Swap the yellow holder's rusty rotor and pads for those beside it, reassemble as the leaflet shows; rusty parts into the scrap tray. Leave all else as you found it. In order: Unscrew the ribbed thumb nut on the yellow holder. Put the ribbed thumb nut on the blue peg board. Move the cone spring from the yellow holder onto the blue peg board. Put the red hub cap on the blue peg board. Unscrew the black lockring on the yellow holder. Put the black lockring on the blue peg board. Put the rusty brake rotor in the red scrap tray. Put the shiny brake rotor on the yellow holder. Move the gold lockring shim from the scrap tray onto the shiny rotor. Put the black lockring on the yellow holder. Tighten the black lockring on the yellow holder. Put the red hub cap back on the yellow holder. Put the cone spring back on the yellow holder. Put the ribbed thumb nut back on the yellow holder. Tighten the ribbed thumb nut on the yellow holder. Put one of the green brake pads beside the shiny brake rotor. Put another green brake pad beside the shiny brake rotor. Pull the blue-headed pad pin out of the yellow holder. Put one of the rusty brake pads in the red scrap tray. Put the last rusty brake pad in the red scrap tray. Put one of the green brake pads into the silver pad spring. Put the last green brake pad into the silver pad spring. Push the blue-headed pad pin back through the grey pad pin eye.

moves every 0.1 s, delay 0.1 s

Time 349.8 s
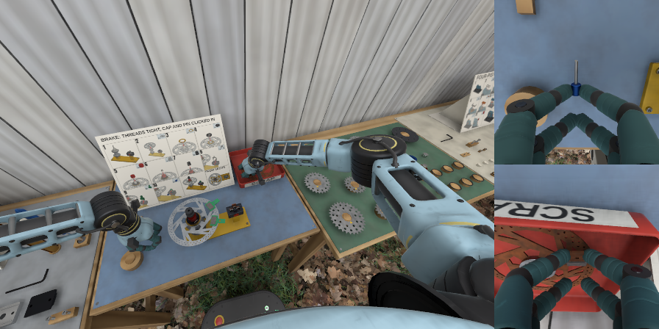C549 R506651372484591539408500461012t519486632i519514631m481512631r481487630e572568312 L425646296500600500595500531005t519510631i519489632m481495630r481505630e380553247

hold
hold
Rt500500499i500499500 Li500527485
Rt500499500i500501500m500501500r500499500
Rt500497500i500504500m500504500r500497500
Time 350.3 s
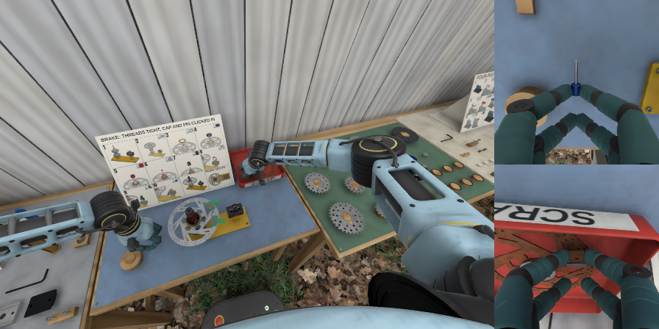C549 R506651372484591539408500461012t519486631i519515631m481512631r481486630e573568312 L425646296500600500595500531005t519510631i519489632m481495630r481505630e380553247

Rt500495500i500506500m500506500r500495500
Rt500495500i500504500r500497500
Rr500498500
Rr500499500
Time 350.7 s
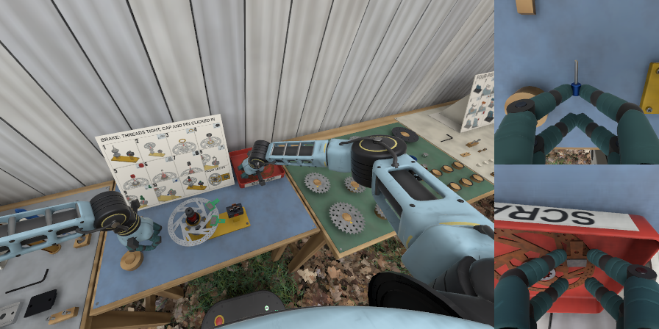C549 R506651372484591539408500461022t519481631i519519631m481518631r481483630e573568312 L425646296500600500595500531004t519510631i519489632m481495630r481505630e380553247

R500497499
R500484499r500499501
R500469496
R495460480496501499500
R489458461491502497500t500501500m500501500
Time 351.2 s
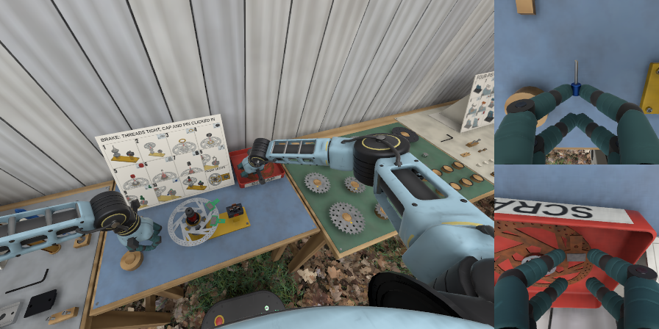C549 R506647372484591539408500461023t519480631i519519631m481518631r481481631e574567312 L425646296500600500595500531004t519510631i519489632m481495630r481505630e380553247

R483460445486503495500
R479463435483503493500e491479505
R478466430482503493500
R478467429482503493500
